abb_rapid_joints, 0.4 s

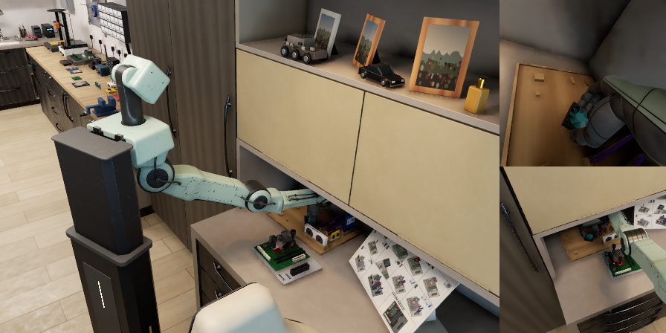R joints 31 56 27 39 -70 -68, 775 -252 27, 1 10 -99, 87 50 6, 53, tips 20 20 149, 30 91 150, 8 91 150, -13 50 68. Torso joints 552. Base. Camera -702 -895 1148, 73 49 -47, 56 -83 1
MoveAbsJ [30.6,56.3,26.9,39.4,-69.7,-68.5], vmax, fine, tool0;
g_MoveTo 52.7;
Set_thumb [19.7,19.6,148.7];
Set_index [30.2,91.3,149.8];
Set_middle [7.9,91.4,149.5];
Set_ring [-13.4,50.4,68.4];
Set_torso [552.1];
Set_base [0.0,0.0,0.0];

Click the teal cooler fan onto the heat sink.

MoveAbsJ [30.5,55.2,30.5,39.0,-71.5,-66.8], vmax, fine, tool0;
g_MoveTo 37.7;
Set_thumb [21.7,56.6,138.7];
Set_index [28.6,72.7,146.0];
Set_middle [8.0,73.8,144.7];
Set_ring [-13.4,50.5,68.2];
